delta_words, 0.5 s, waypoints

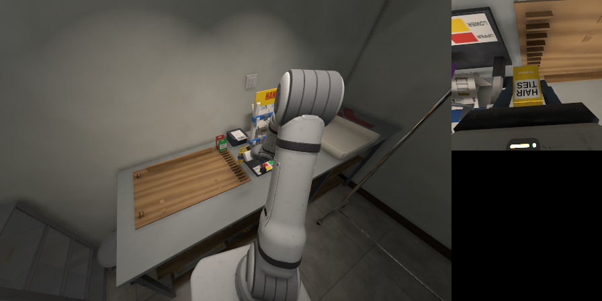R 104 578 615, -34 71 62, -88 -1 -48, 57. Base. Head -14 41. Camera 715, 0 66 75, 100 0 0

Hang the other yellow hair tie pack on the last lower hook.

R right 120 near 40 cw 2 close 3 B500500500 E500500
